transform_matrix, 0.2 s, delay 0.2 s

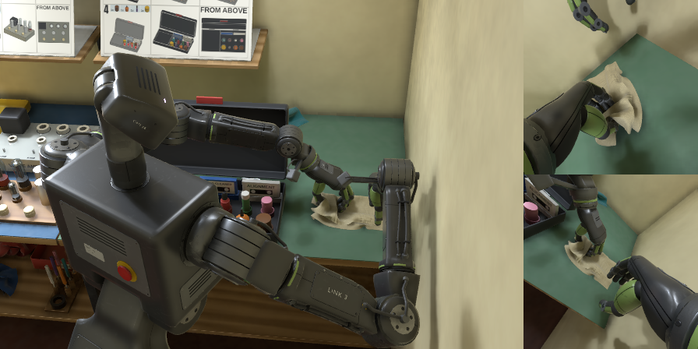R 487 -279 939, 1 0 -100, 84 54 1, 47, tips 14 16 125, 21 78 126, 4 78 126, -13 79 122, -28 81 110. L 545 -127 834, 1 -3 -100, -45 89 -2, 26, tips 16 -30 122, 21 -70 125, 4 -71 124, -13 -69 122, -27 -70 110. Base. Camera -544 -718 1953, 62 46 -63, 57 -82 -4
right matrix: -0.541 0.841 0.007 0.487 0.841 0.541 0.000 -0.279 -0.004 0.005 -1.000 0.939; gripper: 0.047; thumb: 0.014 0.016 0.125; index: 0.021 0.078 0.126; middle: 0.004 0.078 0.126; ring: -0.013 0.079 0.122; little: -0.028 0.081 0.110
left matrix: -0.893 -0.451 0.006 0.545 -0.451 0.892 -0.025 -0.127 0.006 -0.025 -1.000 0.834; gripper: 0.026; thumb: 0.016 -0.030 0.122; index: 0.021 -0.070 0.125; middle: 0.004 -0.071 0.124; ring: -0.013 -0.069 0.122; little: -0.027 -0.070 0.110
base: 0.000 0.000 0.000

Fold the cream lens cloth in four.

right thumb: 0.015 0.016 0.125; ring: -0.013 0.078 0.122; little: -0.027 0.081 0.110
left matrix: -0.893 -0.451 0.004 0.545 -0.451 0.892 -0.023 -0.130 0.007 -0.023 -1.000 0.832; gripper: 0.020; thumb: 0.016 -0.032 0.123; index: 0.021 -0.066 0.125; middle: 0.004 -0.068 0.124; ring: -0.013 -0.065 0.122; little: -0.027 -0.067 0.110
